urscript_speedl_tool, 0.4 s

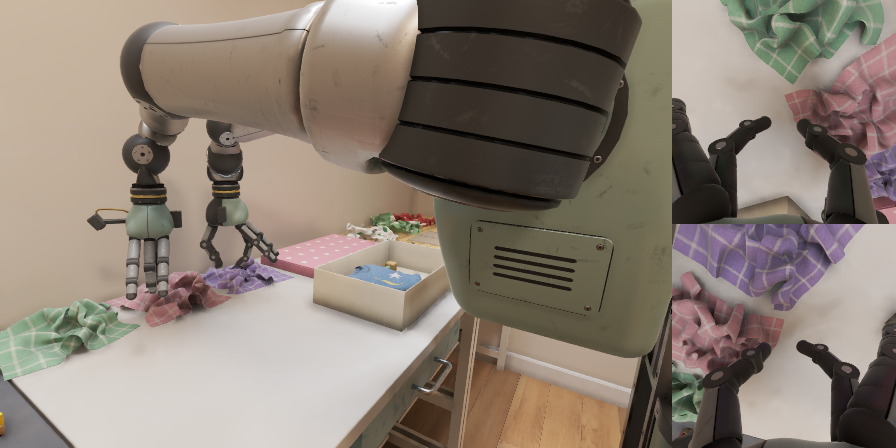R -231 260 820, 3 100 1, 100 -3 7, 29, tips 0 -24 145, 23 102 129, 0 22 147, -23 102 129. L -331 259 670, 2 100 -3, -36 4 93, 29, tips 0 24 145, 23 -102 129, 0 -23 147, -23 -102 129. Base. Camera 352, 1 19 98, 100 -5 0

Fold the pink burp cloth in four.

speedl(in_tool([0.000, 0.000, 0.014, 0.00, 0.00, 0.00]), a=5) # right
rq_move(197) # right
set_thumb([0.000, 0.000, 0.000]) # right
set_index([0.000, 0.000, 0.000]) # right
set_middle([0.000, 0.000, 0.000]) # right
set_ring([0.000, 0.000, 0.000]) # right
speedl(in_tool([-0.001, 0.000, 0.014, 0.00, 0.00, 0.00]), a=5) # left
rq_move(196) # left
set_thumb([0.000, 0.000, 0.000]) # left
set_index([0.000, 0.000, 0.000]) # left
set_middle([0.000, 0.000, 0.000]) # left
set_ring([0.000, 0.000, 0.000]) # left
set_base([0.000, 0.000, 0.000])
